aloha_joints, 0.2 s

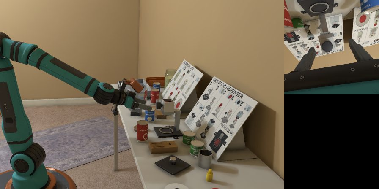R joints 41 -14 130 99 24 -109, 572 -329 152, 90 -26 -34, 28 96 0, 84. Camera -196 -1412 644, 54 78 -31, 83 -56 3
[0.718, -0.251, 2.271, 1.732, 0.415, -1.902, 0.77]

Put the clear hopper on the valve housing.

[0.705, -0.257, 2.214, 1.232, 0.438, -1.434, 1.00]
